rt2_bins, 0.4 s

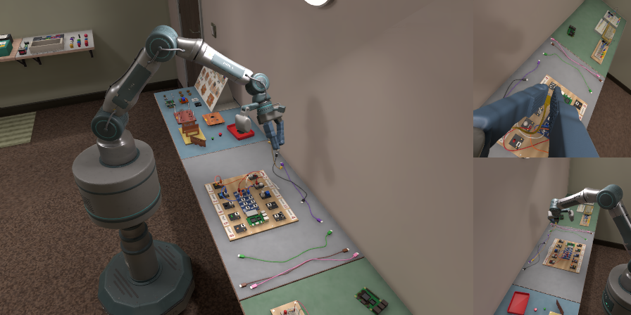R 439 -550 290, -12 -56 -82, -99 6 10, 9. Base. Camera -439 -1294 1063, 54 60 -58, 73 -68 -3

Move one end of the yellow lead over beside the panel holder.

0 143 194 162 172 120 107 237 128 128 128
